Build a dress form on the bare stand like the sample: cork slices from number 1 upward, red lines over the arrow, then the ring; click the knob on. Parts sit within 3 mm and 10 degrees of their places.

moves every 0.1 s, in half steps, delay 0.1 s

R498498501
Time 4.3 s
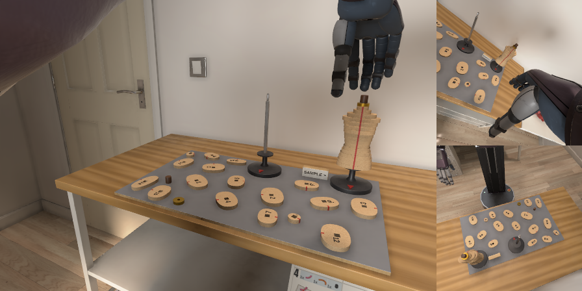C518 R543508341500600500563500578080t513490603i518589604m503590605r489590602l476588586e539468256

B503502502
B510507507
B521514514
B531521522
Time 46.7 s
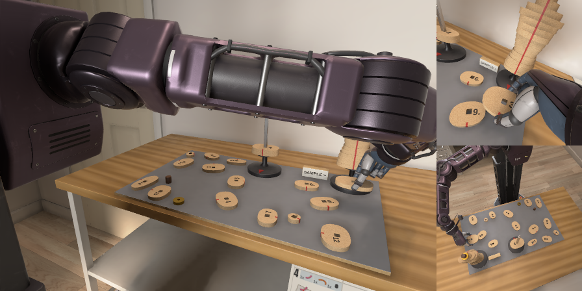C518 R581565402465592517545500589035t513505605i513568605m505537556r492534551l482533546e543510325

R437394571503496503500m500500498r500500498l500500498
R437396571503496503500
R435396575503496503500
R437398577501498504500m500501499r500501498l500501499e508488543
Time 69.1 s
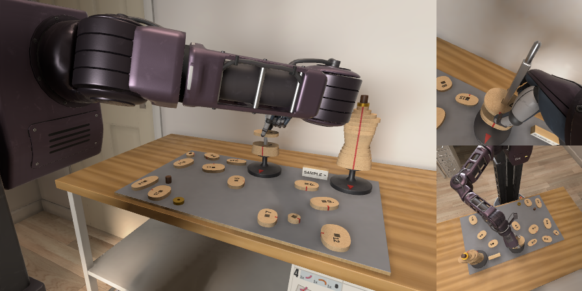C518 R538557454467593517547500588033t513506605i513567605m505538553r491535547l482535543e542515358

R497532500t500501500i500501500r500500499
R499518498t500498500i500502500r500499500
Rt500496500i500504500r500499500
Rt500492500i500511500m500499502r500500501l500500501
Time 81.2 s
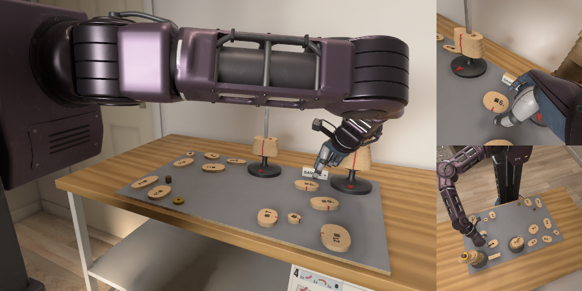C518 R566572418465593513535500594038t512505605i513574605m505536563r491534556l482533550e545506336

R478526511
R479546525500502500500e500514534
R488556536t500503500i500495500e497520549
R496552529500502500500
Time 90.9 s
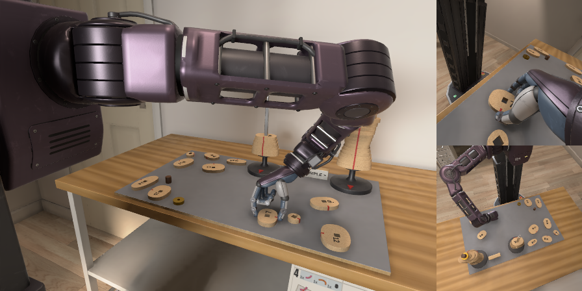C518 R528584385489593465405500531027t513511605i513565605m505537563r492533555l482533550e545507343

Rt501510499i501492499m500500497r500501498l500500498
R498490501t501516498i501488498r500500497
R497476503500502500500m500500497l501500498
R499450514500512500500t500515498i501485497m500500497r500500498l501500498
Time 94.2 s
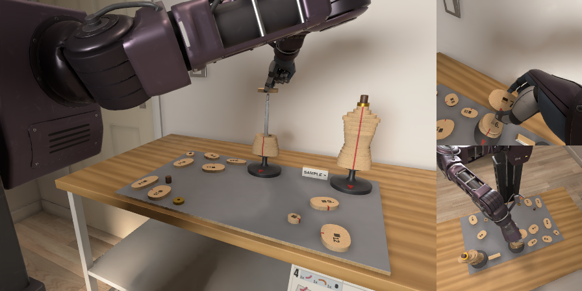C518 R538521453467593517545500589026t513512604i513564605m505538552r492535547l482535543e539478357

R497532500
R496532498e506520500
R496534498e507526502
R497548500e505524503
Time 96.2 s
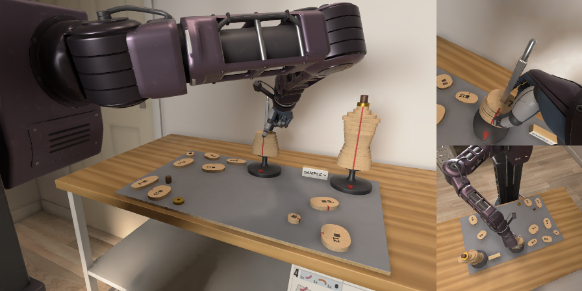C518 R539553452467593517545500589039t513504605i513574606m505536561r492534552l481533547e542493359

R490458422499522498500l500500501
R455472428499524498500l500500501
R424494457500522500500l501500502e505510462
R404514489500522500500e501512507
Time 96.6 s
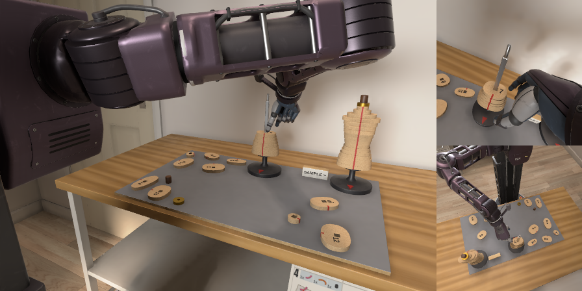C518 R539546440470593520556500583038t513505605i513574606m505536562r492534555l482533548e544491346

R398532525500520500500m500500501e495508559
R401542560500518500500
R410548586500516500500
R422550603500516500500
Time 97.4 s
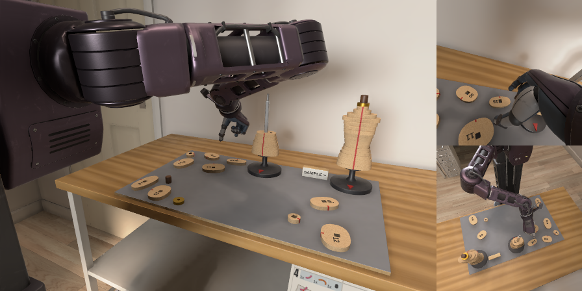C518 R507561463475593527574500567038t513505605i513574606m505536563r492534555l482533550e534497380

R459546569502510499500
R472536542
R487522522
R495508507
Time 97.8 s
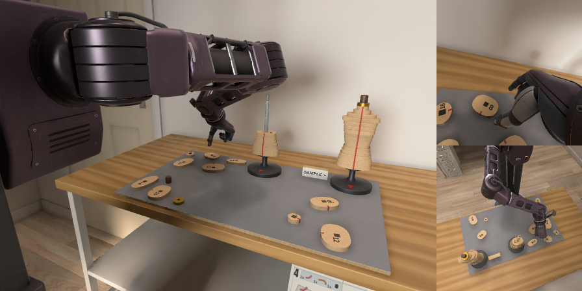C518 R499571478477593529579501562038t513505605i513574606m505536563r492534555l482533550e521506396

R498502501
hold
hold
hold
R489508509
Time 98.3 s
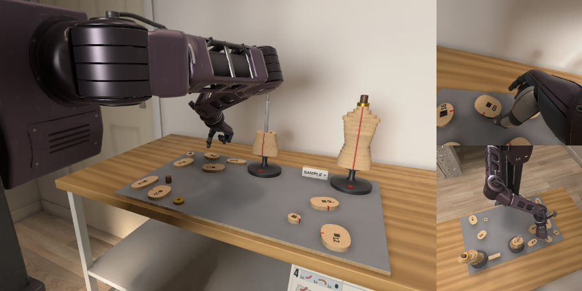C518 R498571478477593529579500562038t513505605i513574606m505536563r492534555l482533550e521506396

R481522518
R473544528
R475560529500498500500t500504500i500497500e459538526
R483556520e467534520
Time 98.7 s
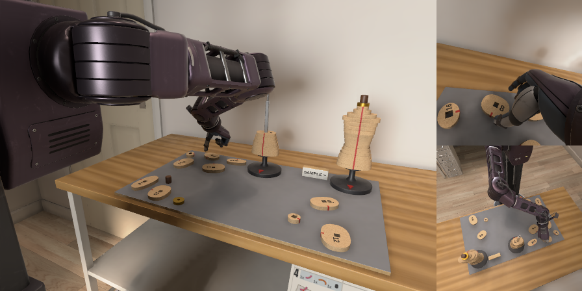C518 R495579483477593529578501562037t513505605i513574606m505536563r492534555l482533550e515512400

R491540508t500504500
R497520500t500504500i500497500
Ri500497500
Rt500504500i500497500
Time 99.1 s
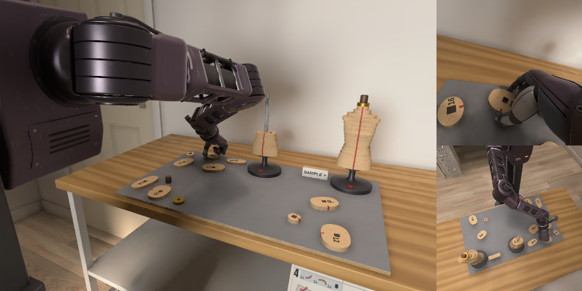C518 R494584484477593529578500562031t513510605i513570606m505536563r492534555l482533550e513515401

Rt500504500i500496500
hold
Rt500501500i500498500
Rt500507499i501493499m500500498r500500499l500500499
R499490498t500512498i501488498m500500497r500500497l500500498
R500472497t500513498i501487498
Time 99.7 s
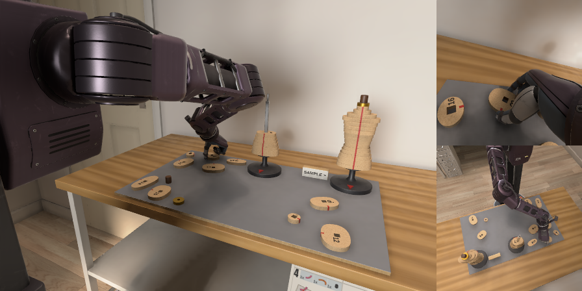C518 R494584484477593529578500562026t513513605i513567605m505536562r492534555l482533550e513515401

R509444492499496498500t501515498i501486498m500500497l501500498
R524412485499492498500m500500497r500500498l501500498e539434478
R539388475497488497500r500500498
R550376469497486497500i501486498m500500497r500500498l500500498
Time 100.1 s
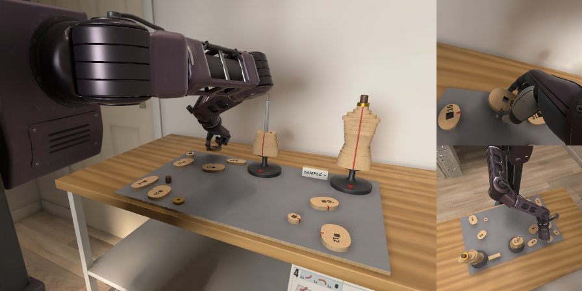C518 R497573482476593528576500565025t513513605i513567605m505536558r492534552l483533547e517509399

R553376463497486497500
R557376462497484497500m500500497r500500498l500500498e549426438
R559378458496484498500e544428431
R559378455496484498500e539436431
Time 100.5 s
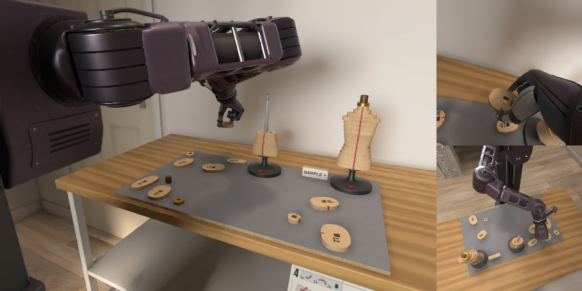C518 R509547475476594524569500573025t513513605i513567605m505536554r492533549l482533545e529490386

R561382454499484498500m500501499r500501499l500501499e535446429
R562384453499482498500
R568392448499480498500
R575404440498480501500m500501499r499501499l500501499
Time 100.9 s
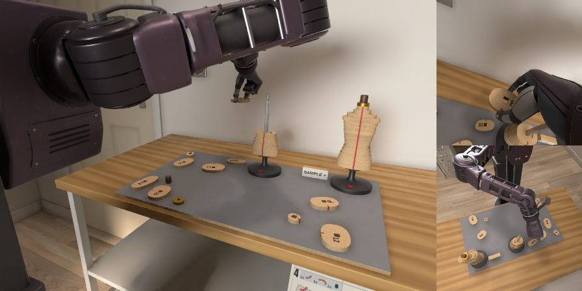C518 R520527467474594520561500579026t513513605i513567605m505537553r492534548l482534544e534483375

R576434438500480503500
R573468441502480506500
R558498454504482505500
R538514471504486505500r500501499
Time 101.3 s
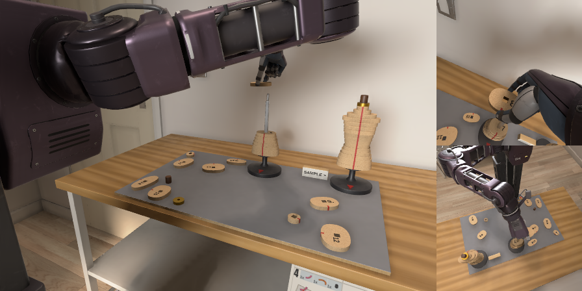C518 R535517454469593518549500587026t513513605i513567605m505538552r491535548l482535543e541484359

R517514486
R503508495
hold
hold
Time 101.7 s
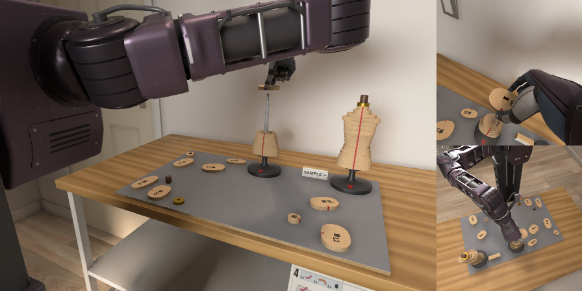C518 R538519453467593517546500589026t513513605i513567605m505538552r491536547l482535543e542486357

R497508500500498500500
R496516498
R496524498
R496528498e502504499
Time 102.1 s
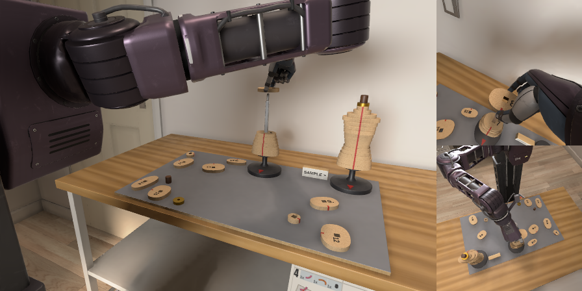C518 R538521453467593517545500589026t513513605i513567605m505538552r491536547l482535543e542487357

R499530498
R497528500
R499530498
R497532500
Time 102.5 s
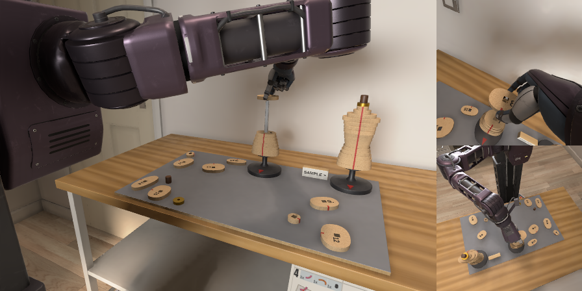C518 R538526453467593517545500589026t513513605i513567605m505538552r491536547l482535543e542488357

R499544498
R497556500
R497570500
R496578498
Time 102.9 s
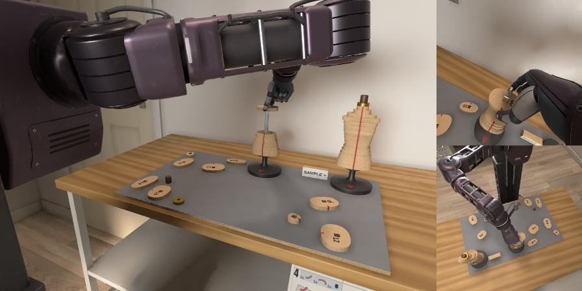C518 R538537453467593517545500589026t513513605i513567605m505538552r491536547l482535543e543492357

R496572498
R499560498500498500500t501511499i501489499e500516506
R497540500t500504500i500496500e499510508
R497528500500500500500t500499500i500501500
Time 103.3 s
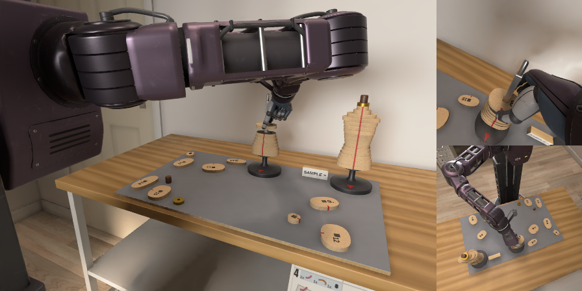C518 R538549453467593517545500589027t513513605i512567605m505538552r491536547l482535543e543496358

R497512500t500497500i500503500
Rt500495500i500505500
Rt500490500i500508500m500499504r500500503l500498502
Rt500493500i500505500m500498506r500499503l501498503
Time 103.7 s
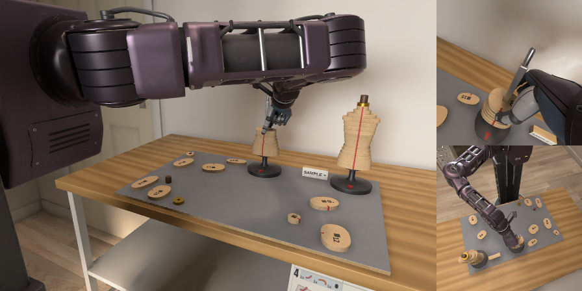C518 R538552453467593517545500589033t513509605i512571605m505538553r491536547l482535543e543497358

Rm500499507r500498506l500499504
R503494495m500500505r500500503l500500503
R515486490m500500504r500500503l500500502
R535478473500496500500
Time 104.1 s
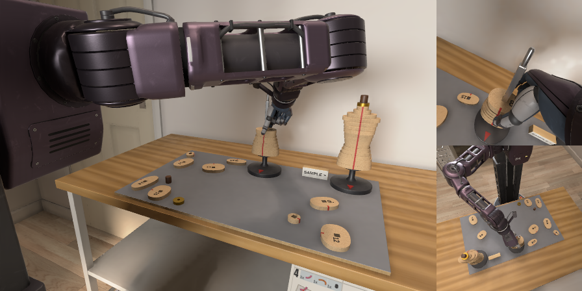C518 R539551452467593517545500589040t513503605i512575605m505537561r492535553l482533548e543497357

R557474452499490498500r500500502l500500501
R569482429500484497500l500500501
R569500411500478497500l500500501
R560518397499474498500r500499501l501500501
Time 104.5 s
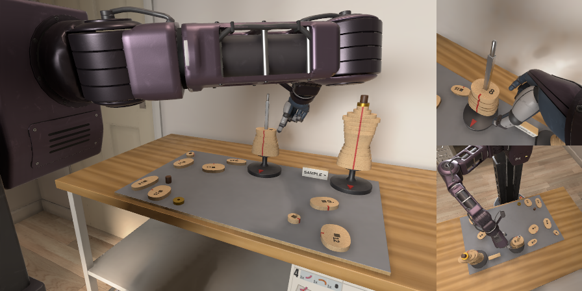C518 R551548440466593514537500593040t513503605i512575605m505536562r492535554l482533549e545499347

R550530392499472498500
R547538395499470498500
R551544399499470498500l500500501
R556548406500470500500
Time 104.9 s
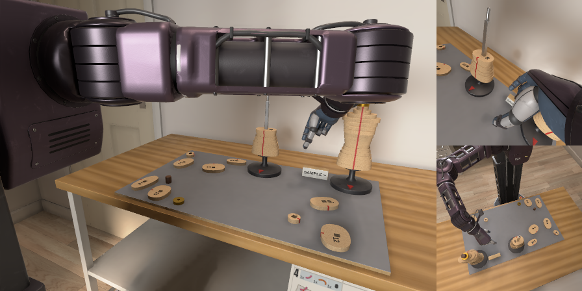C518 R560554422465594507521500598040t513503605i512575605m505536562r492534555l482533549e545502337

R562552412500470500500
R561554420501472502500
R551556433500474503500
R534552450498480501500
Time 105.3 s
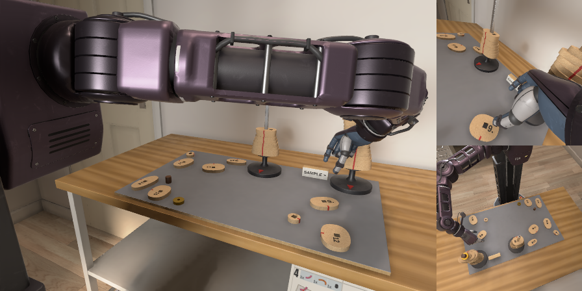C518 R572564405463593502502499600040t513503605i512575605m505536562r492534555l482533550e545506335

R512542471498488501500
R498526486500494500500e500506516
R493512495e501500507
hold
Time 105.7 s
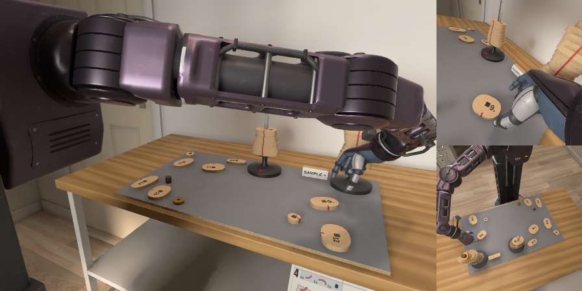C518 R575571400462593499494499600040t513503605i512575605m505536562r492534555l482533550e544510340

R497500500
hold
R494500500
R483510499
R472522498497500500500
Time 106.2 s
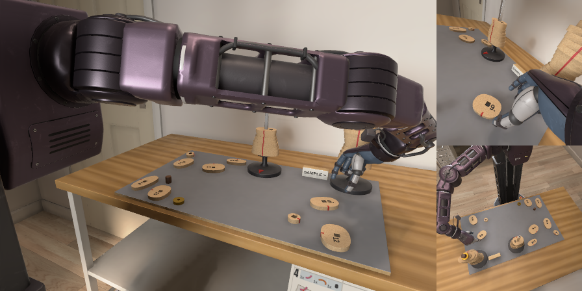C518 R574572400463593499495499600040t513503605i512575605m505536562r492534555l482533550e544510340

R461544497
R456558498t500503500i500496500
R467556499500502500500
R484540500i500496500
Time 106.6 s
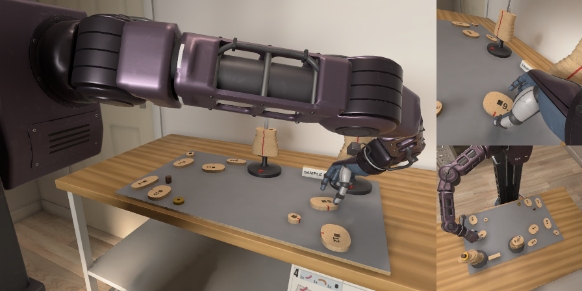C518 R568581399462593497495501600038t513504605i512573605m505536562r492534555l482533550e544512336

R494520500t500503500i500496500
Ri500496500
Rt500503500i500495500
Rt500503500i500495500
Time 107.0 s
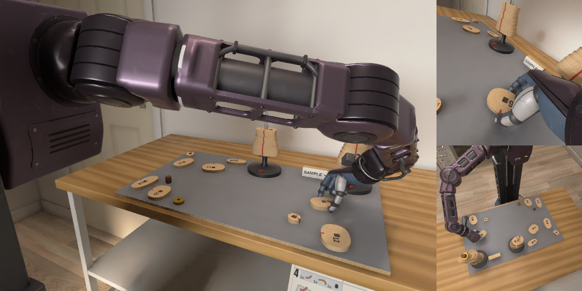C518 R567584399462593498495500600032t513508605i512568605m505536562r492534555l482533550e544514337

Rt500499500i500498500
R497488503t500504500i500496500l500500499
R495472504t500510499i501491499m500500498r500500498l500500498
R489442515501504502500t501515499i502487498m500500497l501500498
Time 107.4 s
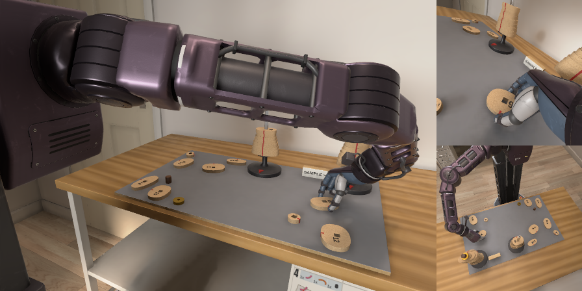C518 R567583399463593498495501600031t513508605i512566606m505536562r492534555l482533550e544514337

R482412531500508503500r500500497l501500498
R473388549500512503500t501515498i501485497m500500497l501500498
R466382562500514503500r500500498
R461382569501516504500m500500497r500500498l500500498
